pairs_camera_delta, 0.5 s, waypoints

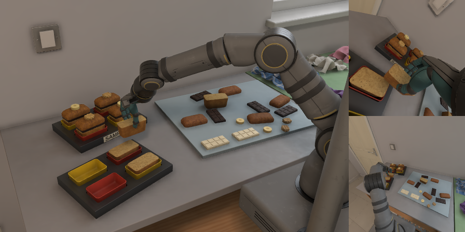R -132 16 1112, -1 86 51, -59 -42 69, 33, tips 13 16 104, 17 61 105, 4 61 105. Base. Camera 693, 1 -86 -51

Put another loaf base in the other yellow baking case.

position x=-86 y=+58 z=-93 rotation rx=-0.1 ry=-7.0 rz=-3.8 grip=-15 thumb thumb_x=+0 thumb_y=+6 thumb_z=-1 index index_x=+0 index_y=-5 index_z=+0 middle middle_x=+0 middle_y=-3 middle_z=+0 | base forward=+0 left=+0 turn_left=+0.0
